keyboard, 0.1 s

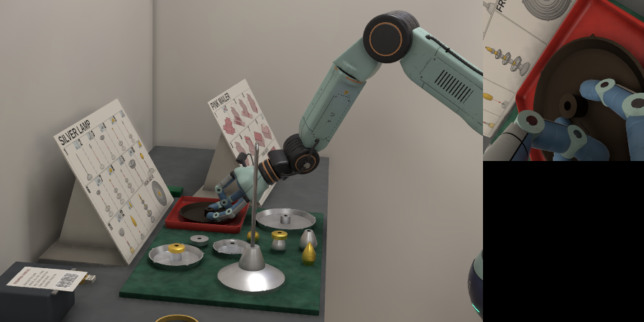R -54 558 1581, -83 55 1, 55 83 2, 38, tips 0 28 102, 23 13 147, -23 13 147. Base. Camera 601, 1 27 96, 100 -4 0

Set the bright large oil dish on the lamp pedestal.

> d2 r9
